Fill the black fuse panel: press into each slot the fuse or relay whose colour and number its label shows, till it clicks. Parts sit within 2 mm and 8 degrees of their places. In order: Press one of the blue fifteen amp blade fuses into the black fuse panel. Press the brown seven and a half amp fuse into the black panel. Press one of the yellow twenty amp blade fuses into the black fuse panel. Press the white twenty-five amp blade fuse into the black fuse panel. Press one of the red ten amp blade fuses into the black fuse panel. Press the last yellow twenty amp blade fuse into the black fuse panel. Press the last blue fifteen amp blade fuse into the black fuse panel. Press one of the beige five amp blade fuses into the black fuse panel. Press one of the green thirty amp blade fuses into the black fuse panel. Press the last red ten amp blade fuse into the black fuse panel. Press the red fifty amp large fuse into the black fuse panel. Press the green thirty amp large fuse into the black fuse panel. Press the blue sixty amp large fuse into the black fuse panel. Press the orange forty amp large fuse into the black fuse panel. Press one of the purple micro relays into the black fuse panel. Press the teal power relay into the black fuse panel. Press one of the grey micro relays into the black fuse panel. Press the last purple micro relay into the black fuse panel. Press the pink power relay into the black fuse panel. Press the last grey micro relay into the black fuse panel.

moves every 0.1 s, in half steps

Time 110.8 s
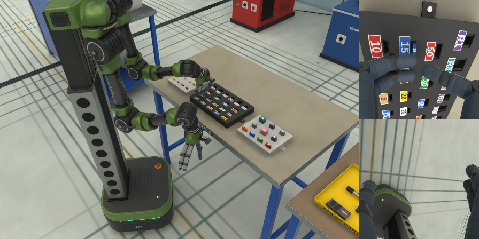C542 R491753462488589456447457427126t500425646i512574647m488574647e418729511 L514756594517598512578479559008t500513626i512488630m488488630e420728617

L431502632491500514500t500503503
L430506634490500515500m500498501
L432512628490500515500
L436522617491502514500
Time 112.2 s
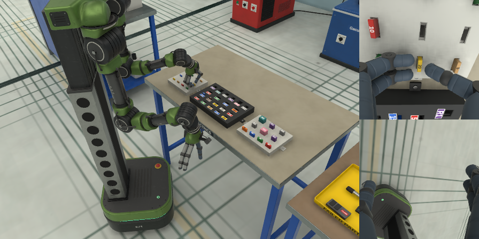C542 R491752462488589456447457427126t500425646i512574647m488574647e419729511 L499764623506600504580493560013t500516629i512485631m488485631e399729625

Li500505500m500505500
Lt500496501i500505500m500505500
Lt500496501i500505500m500505500
Lt500495500i500505500m500505500
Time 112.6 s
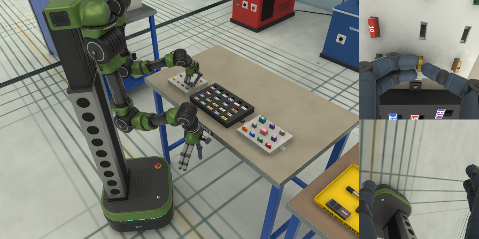C542 R491753462488589456447457427126t500425646i512574647m488574647e419729511 L499764623505600504580493560002t500511630i512491631m488491631e399729626

Lt500495500i500505500m500505500
Lt500499499i500501499m500501499
Lt500498498i500501498m500502498
Lm500501498
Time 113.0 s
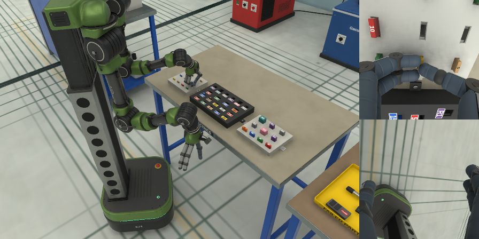C542 R491753462488589456447457427126t500425646i512574647m488574647e419729511 L499764623506600504580493560000t500508629i512494630m488494630e399729625

Lt500497499i500502499m500502499
L497494501i500502500
L497476501
L501456496t500498499
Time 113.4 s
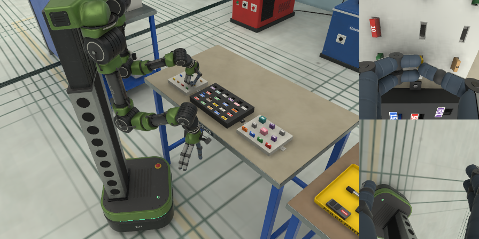C542 R491753462488589456447457427126t500425646i512574647m488574647e419729511 L499763623505600504580493560000t500508629i512494630m488494630e399729626

L513440477
L527434452
L546450417504500495500
L561470390508500490500
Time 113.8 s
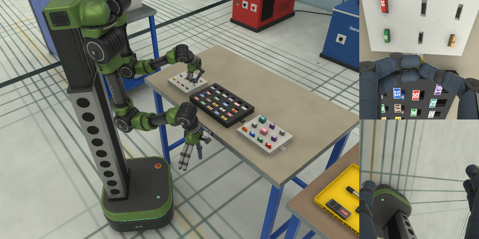C542 R491752462488589456447456427126t500425646i512574647m488574647e419729511 L504754616507600505580492560000t500508629i512494630m488494630e406729624

L570488372511500487500
L573494363513500483500
L574498361511500483500
L577498360512502481500
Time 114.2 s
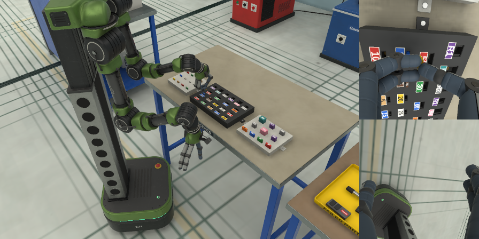C542 R491753462488589456447456427126t500425646i512574647m488574647e419729511 L516753595514598512578481559000t500508629i512494630m488494630e419728618

L576498362511502483500
L573500365511502483500
L558514392507500488500
L540528423
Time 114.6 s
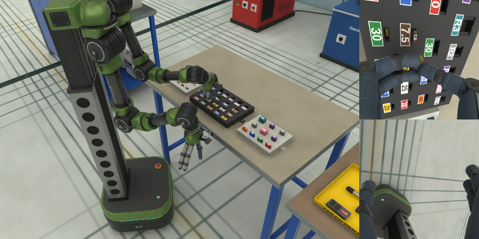C542 R491753462488589456447457427126t500425646i512574647m488574647e418729511 L527754575522596517577472557000t500508629i512494630m488494630e432724607

L522528459
hold
hold
hold
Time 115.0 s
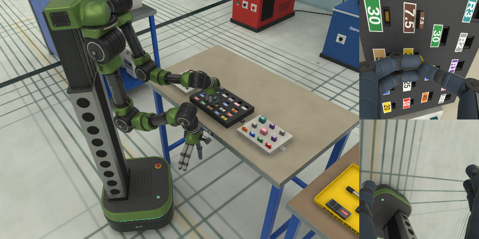C542 R491753462488589456447457427126t500425646i512574647m488574647e418729511 L529757572523596518577471557000t500508629i512494630m488494630e434723603

hold
hold
L497498501497500501500
L497500501496500505500
L497504501
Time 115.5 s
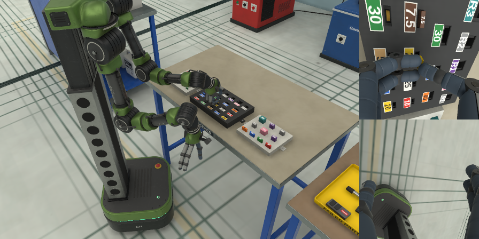C542 R491753462488589456447457427126t500425646i512574647m488574647e418729511 L529758571522596516577473558000t500508629i512494630m488494630e434723603

L497512501
L497522503
L496530505
L494536504
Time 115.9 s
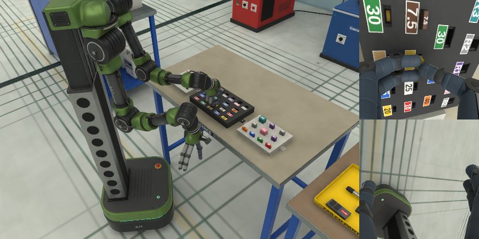C542 R491753462488589456447457427126t500425646i512574647m488574647e418729511 L529760571521596516577473558000t500508629i512494630m488494630e435723604

L493542506
L492548505
L492550505
L493546506
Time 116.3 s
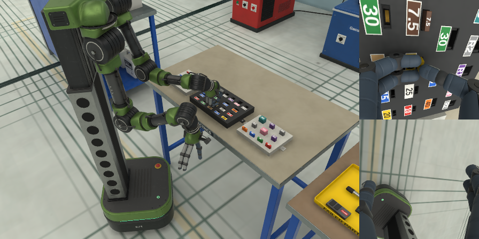C542 R491752462488589456447457427126t500425646i512574647m488574647e419729511 L529762571523596515577472558000t500509626i512494630m488494630e434723604

hold
hold
hold
L494522504t500497502i500501500
L497502501t500499501m500501500
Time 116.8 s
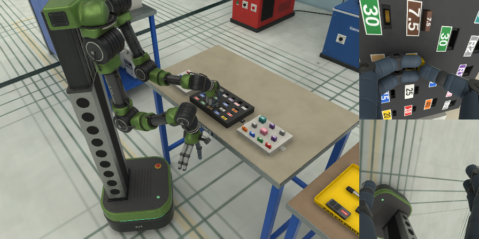C542 R491753462488589456447457427126t500425646i512574647m488574647e419729511 L529762571523596515577473558000t500509626i512494630m488494630e434723604

L497480503t500501500i500499500m500499500
L491458512t500502500i500497500m500498500
L474452541497500503500t500504500i500496500m500496500
L449456577493500506500t500505501i500492500m500492500
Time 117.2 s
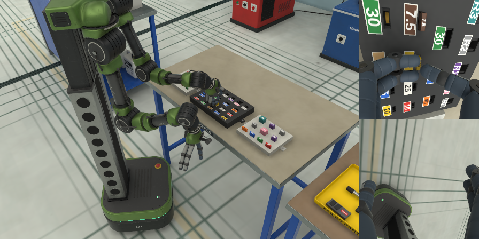C542 R492753462488589456447457427126t500425646i512574647m488574647e419729511 L528758573521597515577474558001t500511626i512492630m488493630e434723604

L432478607492500510500t500504502
L423490623491500512500t500503503i500495501m500495501
L421500628493500512500
L421502630493500512500
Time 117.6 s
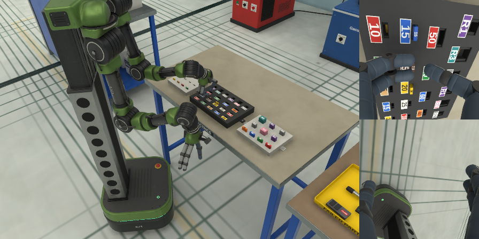C542 R491752462488589456447457427126t500425646i512574647m488574647e418729511 L517756590515598511579481559012t500515629i512486630m488486630e423728615

L419504630493500512500m500499500
L418504631491500512500
L416504631491500512500
L416504631492500510500
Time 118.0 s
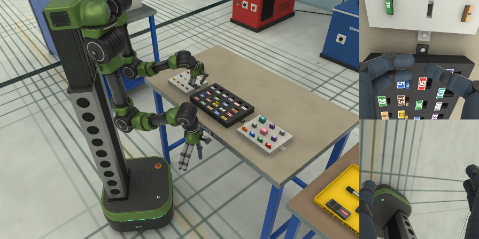C542 R491753462488589456447457427126t500425646i512574647m488574647e419729511 L505756610509599506580489559013t500516629i512485631m488485630e409729624

L417504629
L419504628499500504500
L421510624
L427518613
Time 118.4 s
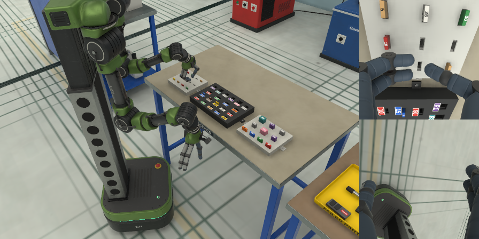C542 R491752462488589456447457427126t500425646i512574647m488574647e419729511 L493757630506600504580493560013t500516629i512485631m488485630e394728625

L445532584
L466544551
L483538523
hold
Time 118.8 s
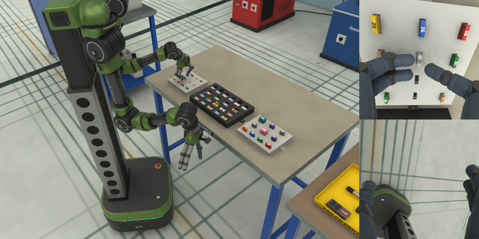C542 R491752462488589456447457427126t500425646i512574647m488574647e419729511 L486763641506600504580493560013t500516629i512485631m488485630e385727623

hold
hold
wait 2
L498500499
L498502499t500496500i500504500m500504500
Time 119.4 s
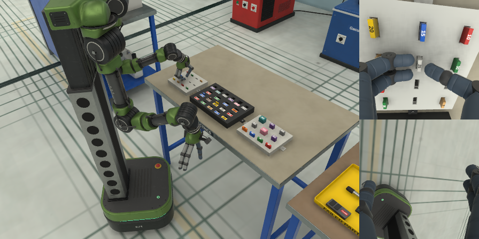C542 R491753462488589456447457427126t500425646i512574647m488574647e419729511 L486764641506600504580493560013t500516629i512485631m488485630e384726623

Lt500495500i500505500m500505500
Lt500495500i500505500m500505500
Lt500495500i500505500m500505500
Lt500495500i500505500m500505500
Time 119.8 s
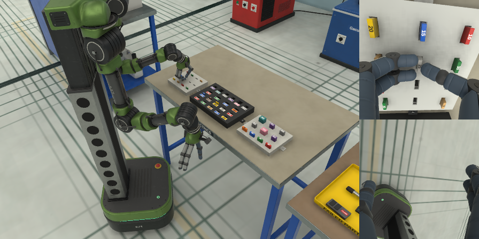C542 R491753462488589456447456427126t500425646i512574647m488574647e419729511 L486764641506600504580493560002t500510629i512491631m488490631e384726623

Lt500495500i500505500m500505500
Lt500499499i500501499m500500499
Lt500498498i500501498m500501498
hold
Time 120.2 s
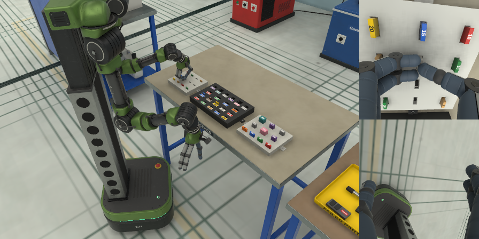C542 R491753462488589456447457427126t500425646i512574647m488574647e419729511 L486764641506600504580493560000t500507629i512493630m488493630e384726623

Lt500498499i500502499m500502499
Lm500502500
hold
L497496501
